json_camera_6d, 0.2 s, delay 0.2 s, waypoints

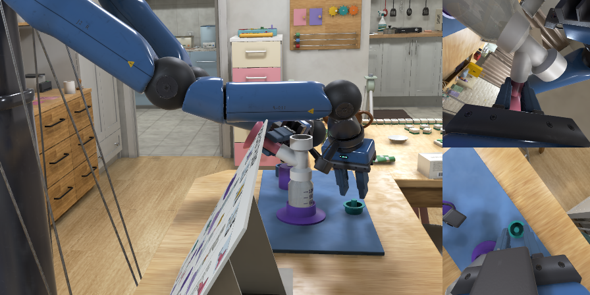R 279 87 1073, 25 79 56, 84 11 -53, 30. L 102 -8 1069, -53 13 -84, 41 -82 -39, 23. Base. Camera 1255, -3 -97 -26
{"right": {"position": [0.279, 0.087, 1.073], "rotation": [0.485, -0.607, 0.629, 0.837, 0.115, -0.535], "gripper": 0.030}, "left": {"position": [0.102, -0.008, 1.069], "rotation": [0.740, 0.553, -0.382, 0.412, -0.822, -0.393], "gripper": 0.023}, "base": [0.000, 0.000, 0.000]}

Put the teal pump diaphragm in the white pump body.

{"right": {"position": [0.283, 0.104, 1.085], "rotation": [0.497, -0.605, 0.622, 0.830, 0.122, -0.544], "gripper": 0.026}, "left": {"position": [0.108, -0.004, 1.068], "rotation": [0.744, 0.554, -0.374, 0.416, -0.822, -0.389], "gripper": 0.016}, "base": [-0.001, 0.000, 0.000]}
